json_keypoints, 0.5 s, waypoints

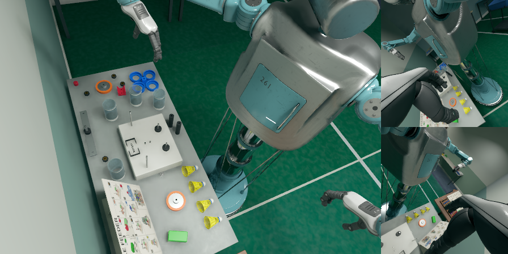R 363 -364 742, 0 -1 -100, 0 100 -1, 96, tips 15 -12 123, 21 106 124, 4 106 125. L 279 376 660, 0 -1 -100, 26 97 -1, 57, tips 15 -11 124, 21 -83 126, 4 -83 125. Base. Camera 756 157 1330, -43 -30 -85, -73 67 13
{"right": {"points": [363.1, -363.3, 862.4, 363.1, -422.2, 742.8, 363.0, -306.2, 742.0], "thumb": [15.0, -12.0, 123.1], "index": [21.2, 105.6, 124.2], "middle": [4.0, 106.3, 125.3]}, "left": {"points": [278.7, 376.4, 780.4, 288.7, 413.0, 660.2, 268.8, 338.1, 660.7], "thumb": [15.3, -10.7, 124.4], "index": [21.1, -83.2, 125.6], "middle": [4.0, -83.1, 125.1]}, "base": [0.0, 0.0, 0.000]}

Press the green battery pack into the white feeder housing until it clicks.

{"right": {"points": [362.2, -369.0, 861.1, 362.4, -427.3, 741.3, 362.3, -311.3, 741.0]}, "left": {"points": [278.2, 370.8, 781.8, 288.2, 408.1, 661.7, 268.3, 332.8, 661.9], "thumb": [15.4, -10.5, 124.4], "index": [21.1, -83.7, 125.6], "middle": [3.7, -83.8, 125.2]}, "base": [-21.6, -106.8, -0.157]}
